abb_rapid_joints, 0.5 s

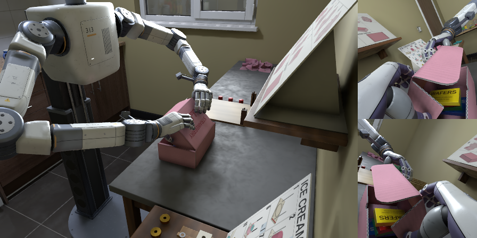R joints 46 54 -77 108 -42 13 110, 475 -54 128, 11 61 -79, 46 67 58, 67, tips 14 6 125, 21 87 126, 4 87 125, -12 86 122, -27 87 109. L joints 44 62 -75 105 -23 22 91, 475 117 128, 10 -62 -78, -45 67 -59, 67, tips 15 -6 125, 21 -88 126, 4 -88 126, -12 -88 122, -27 -90 109. Torso joints 752. Base. Camera 815 -773 602, -38 80 -47, 91 41 -2
T_ROB_R: MoveAbsJ [45.9,54.3,-76.8,107.9,-42.3,13.1,110.0], vmax, fine, tool0;
T_ROB_R: g_MoveTo 66.8;
T_ROB_R: Set_thumb [14.3,5.6,124.9];
T_ROB_R: Set_index [21.1,87.3,125.6];
T_ROB_R: Set_middle [4.2,87.4,125.2];
T_ROB_R: Set_ring [-12.5,86.2,121.5];
T_ROB_R: Set_little [-27.3,87.1,109.4];
T_ROB_L: MoveAbsJ [44.5,61.6,-75.2,105.4,-22.9,21.8,91.0], vmax, fine, tool0;
T_ROB_L: g_MoveTo 66.7;
T_ROB_L: Set_thumb [14.5,-6.0,124.6];
T_ROB_L: Set_index [21.4,-87.7,125.7];
T_ROB_L: Set_middle [3.8,-87.5,125.5];
T_ROB_L: Set_ring [-12.4,-87.8,122.0];
T_ROB_L: Set_little [-27.3,-89.7,109.0];
Set_torso [751.6];
Set_base [0.0,0.0,0.0];

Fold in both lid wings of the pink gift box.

T_ROB_R: MoveAbsJ [84.2,54.5,-119.5,118.6,-38.5,-9.6,124.9], vmax, fine, tool0;
T_ROB_R: g_MoveTo 53.1;
T_ROB_R: Set_thumb [15.3,14.7,124.9];
T_ROB_R: Set_index [21.1,81.3,125.6];
T_ROB_R: Set_middle [4.3,82.8,125.2];
T_ROB_R: Set_ring [-12.4,80.5,121.5];
T_ROB_R: Set_little [-27.3,82.3,109.2];
T_ROB_L: MoveAbsJ [44.3,61.5,-75.1,105.3,-22.8,21.9,90.8], vmax, fine, tool0;
T_ROB_L: g_MoveTo 47.7;
T_ROB_L: Set_thumb [15.4,-13.4,124.6];
T_ROB_L: Set_index [21.2,-83.4,125.6];
T_ROB_L: Set_middle [3.8,-85.6,125.5];
T_ROB_L: Set_ring [-12.4,-82.8,122.0];
T_ROB_L: Set_little [-27.3,-84.7,109.0];
Set_base [-0.1,0.1,0.0];
